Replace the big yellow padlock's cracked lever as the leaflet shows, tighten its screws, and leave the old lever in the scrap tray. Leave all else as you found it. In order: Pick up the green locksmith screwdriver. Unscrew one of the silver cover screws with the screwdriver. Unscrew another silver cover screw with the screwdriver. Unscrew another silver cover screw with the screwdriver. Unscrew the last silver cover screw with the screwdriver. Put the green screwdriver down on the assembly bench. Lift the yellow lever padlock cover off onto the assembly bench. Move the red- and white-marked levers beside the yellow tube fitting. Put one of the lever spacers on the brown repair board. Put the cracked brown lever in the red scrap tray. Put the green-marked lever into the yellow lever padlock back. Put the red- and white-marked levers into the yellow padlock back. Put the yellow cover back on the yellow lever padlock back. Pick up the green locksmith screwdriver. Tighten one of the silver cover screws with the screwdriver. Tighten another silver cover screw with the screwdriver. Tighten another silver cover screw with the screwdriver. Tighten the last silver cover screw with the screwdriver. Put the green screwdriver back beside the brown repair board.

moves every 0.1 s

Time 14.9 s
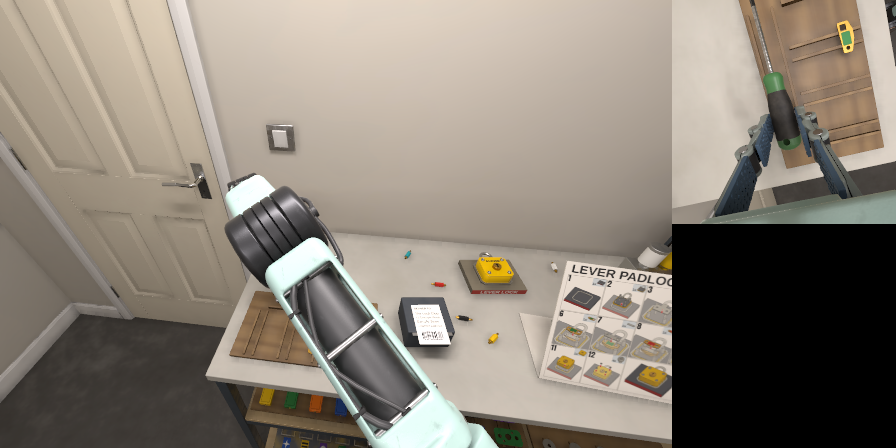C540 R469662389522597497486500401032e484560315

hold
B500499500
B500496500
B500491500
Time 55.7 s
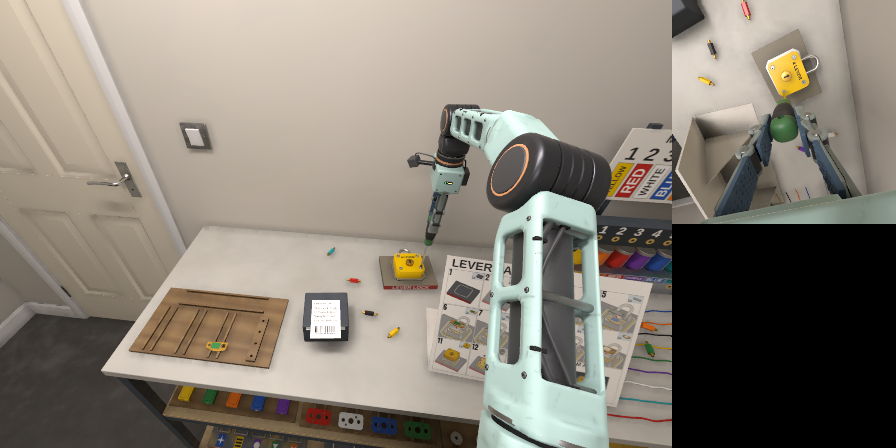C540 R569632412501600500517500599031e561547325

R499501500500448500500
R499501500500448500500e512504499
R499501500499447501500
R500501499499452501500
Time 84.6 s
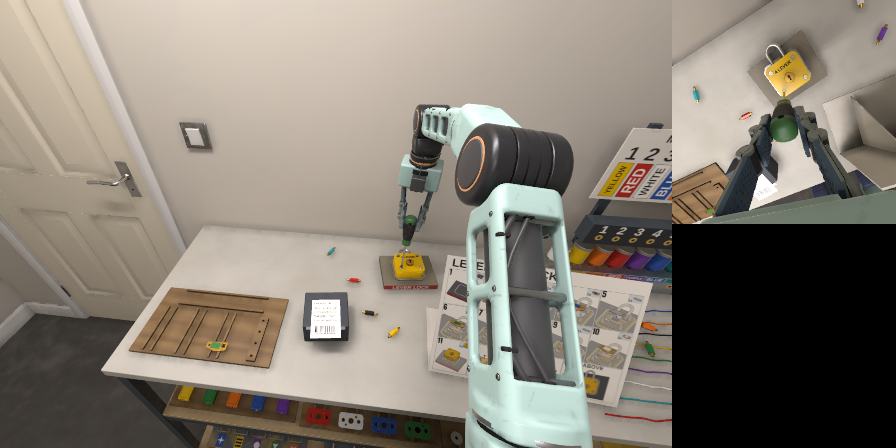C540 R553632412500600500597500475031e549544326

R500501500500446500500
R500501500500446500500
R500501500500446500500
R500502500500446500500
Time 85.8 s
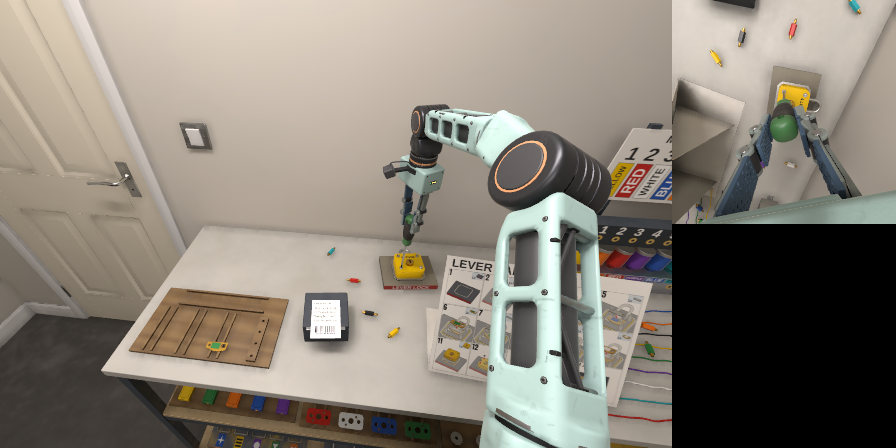C540 R554632412501600500456500590031e561547325

R499493499499503501500
R499483499499505500500
R500481500500516500500
R500490501500536500500
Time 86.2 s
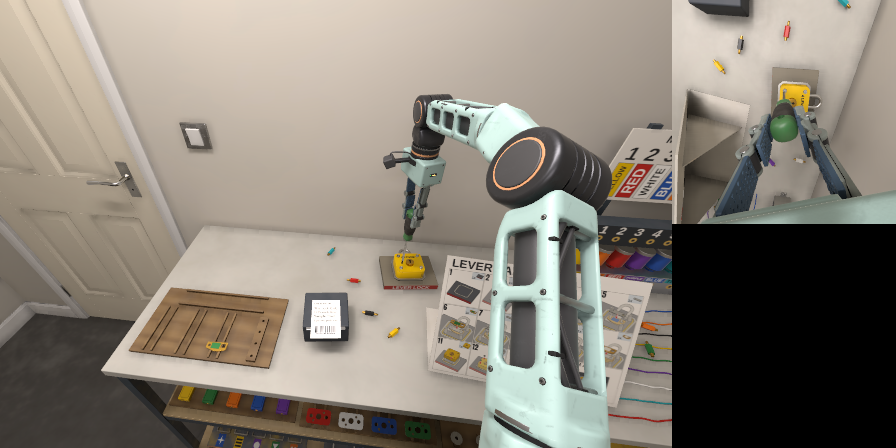C540 R553627411500600500468500595031e560546325

R500498500500550500500
R500500500500555500500
R500499500500556500500
R500499500500555500500
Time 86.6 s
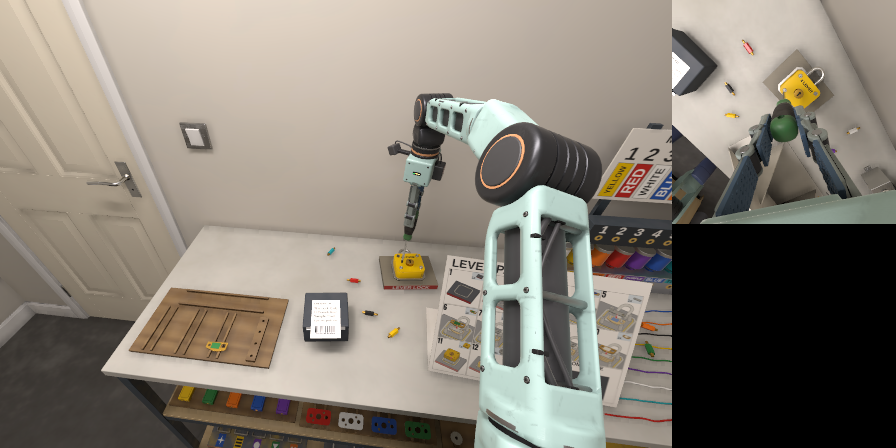C540 R553627412500600500545500589031e556544325

R500500501500554500500e494499501
R500500500500555500500
R500500500499555500500
R500499500500555500500
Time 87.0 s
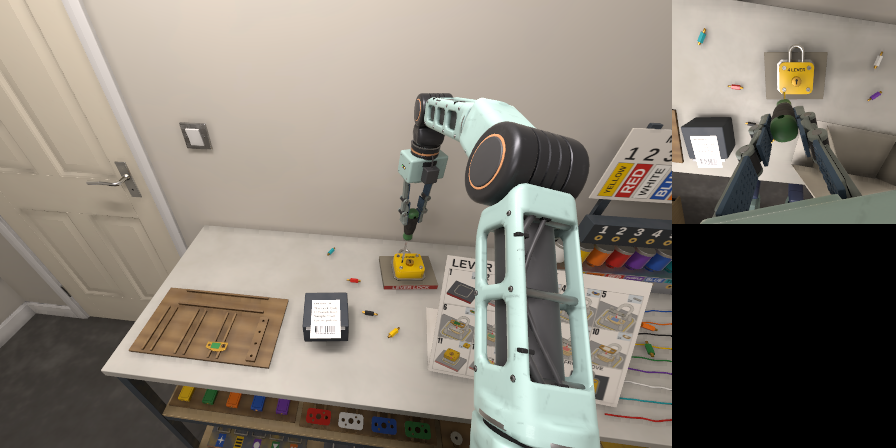C540 R553627412500600499599500516031e553544325

R500500500500554500500
R500500500500555500500
R500499500500556500500
R500499500500555500500
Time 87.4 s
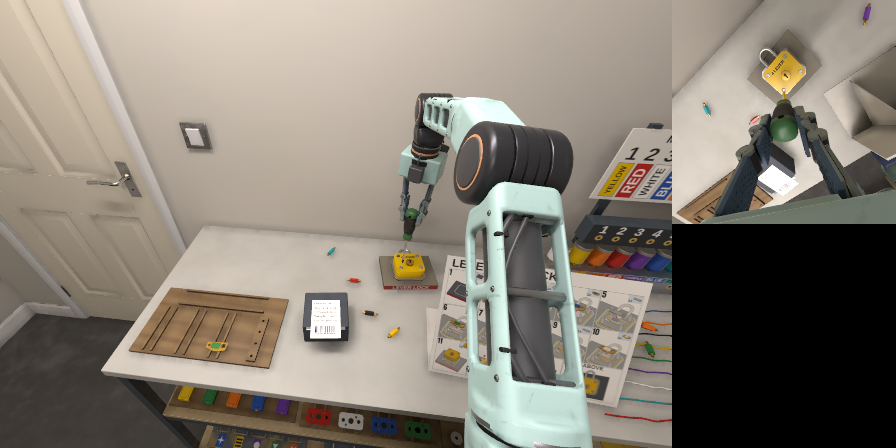C540 R553627412500600500578500438031e548543325

R500500500500556500500
R500500500500555500500
R500500500500554500500
R500499500500555500500
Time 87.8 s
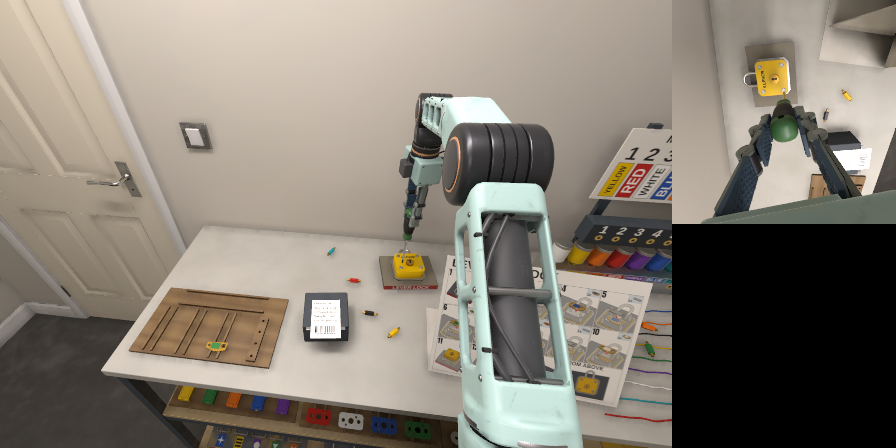C540 R553627412500600500506500400031e544542325

R501500500500556500500
R500500500500555500500
R500500500500555500500
R500500500500555500500
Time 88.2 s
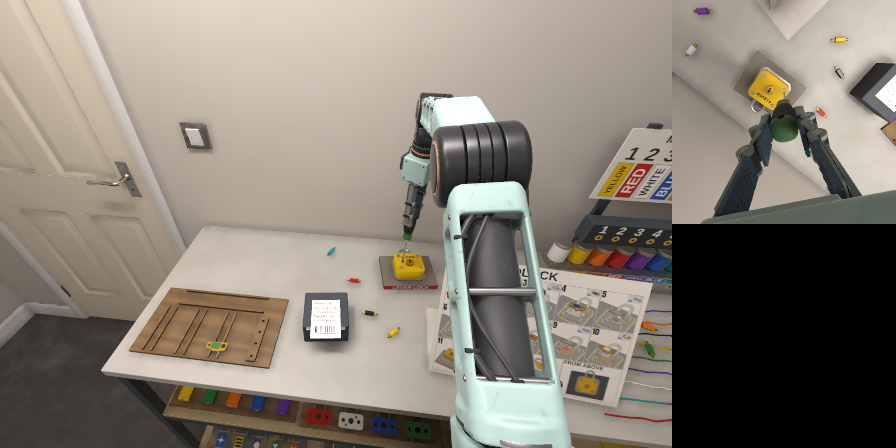C540 R553627412500600500431500428031e540542326

R500500500500543500500
R500500499500521500500
hold
R500499500
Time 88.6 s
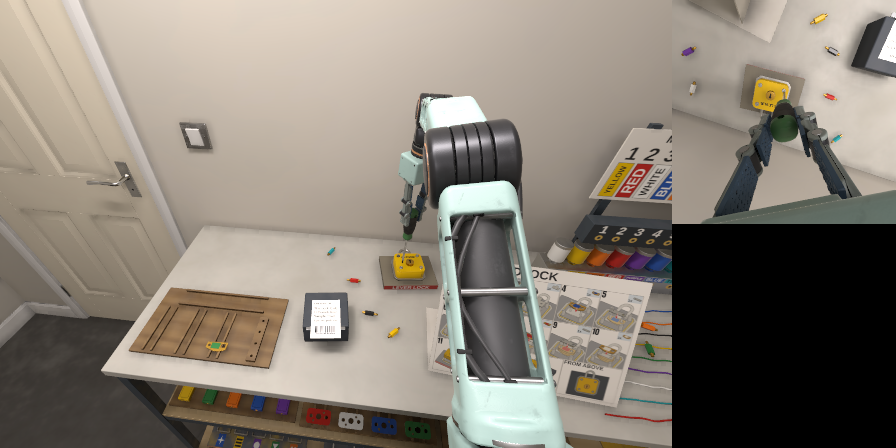C540 R553627411500600501413500451031e538542326

hold
hold
R501508500500508500500
R501516501500514500500e502505503
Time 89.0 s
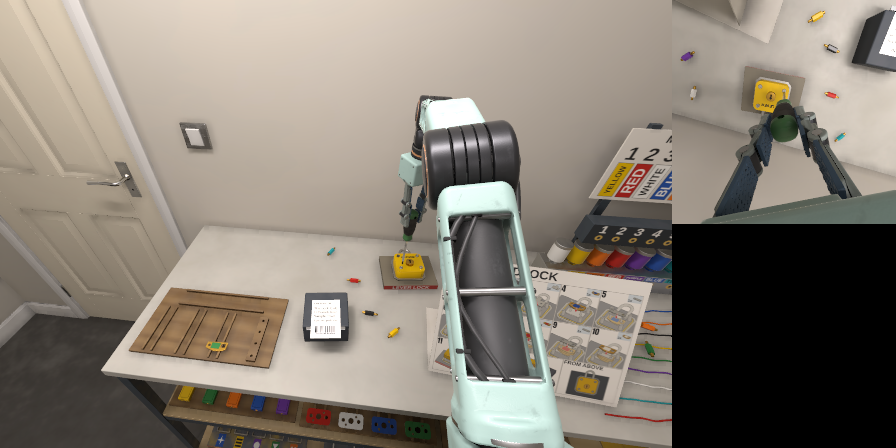C540 R554628412500600500411500455031e537543326

R500515501500509500500e502504503
R500509500500499500500
R499504499500479500500
R500501499500459500500
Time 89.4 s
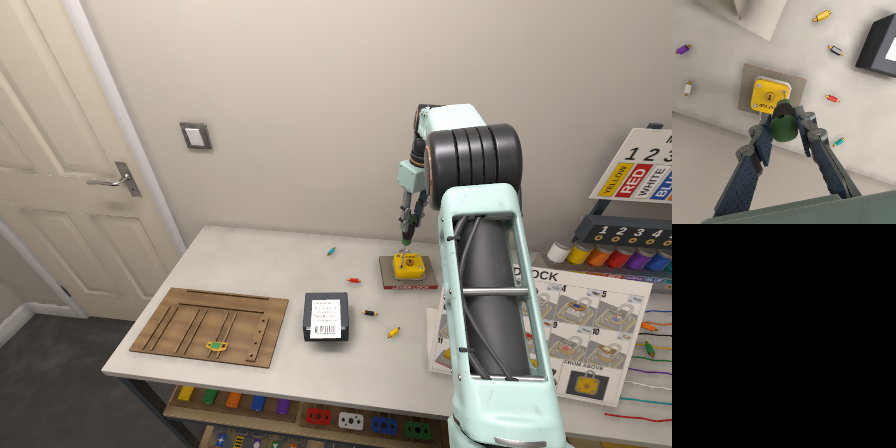C540 R553632412500600501418501443031e539544327

R500501500500449500500
R501501500500447500500
R501501500500447500500
R501501500500448500500
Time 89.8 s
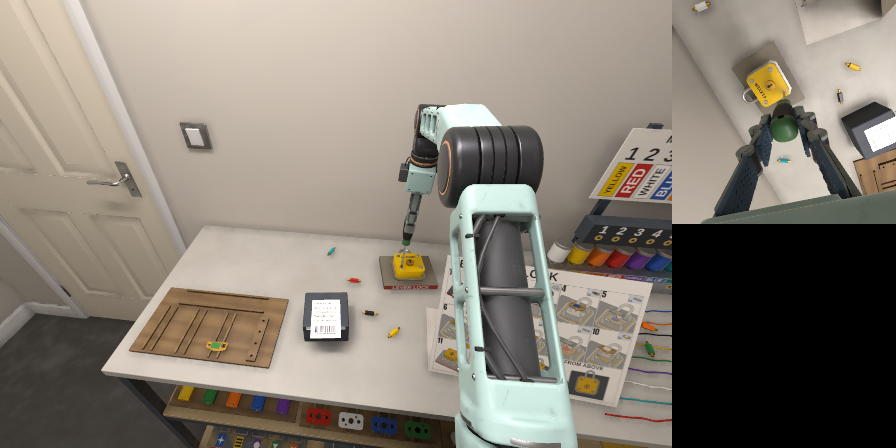C540 R553632412500600500483500401031e543543326

R500501500500448500500
R500501500500447499500
R500501500500447499500
R501501500500447500500
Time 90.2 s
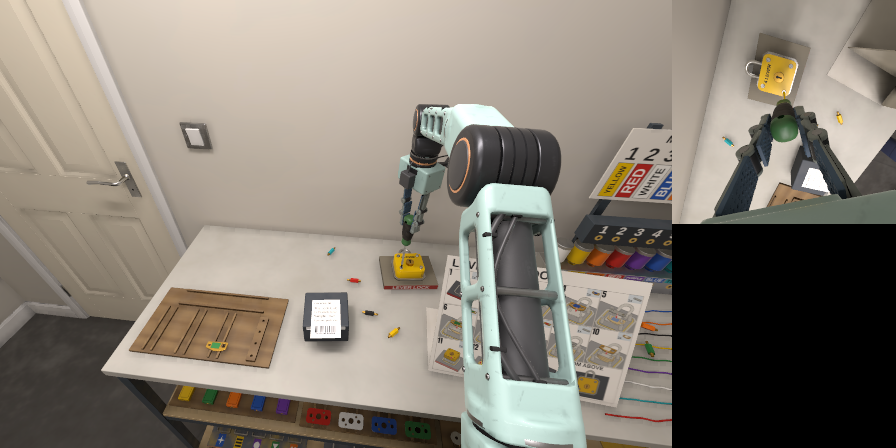C540 R553632412500600500559500419031e547543326

R501502500500448500500
R501502500500447500500
R500502500500447500500
R500502500500447500500
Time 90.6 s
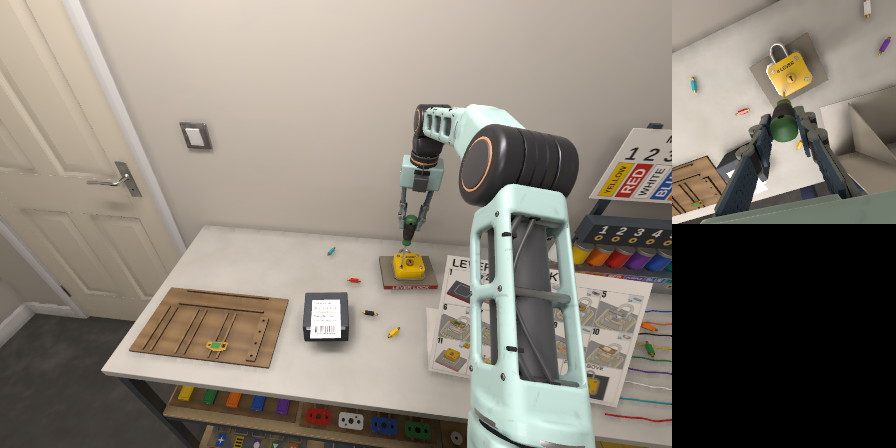C540 R554632412500600500599500485031e551544326

R500502500500448500500
R500502500500447500500
R500502500500447500500
R500502500500447500500e513505500
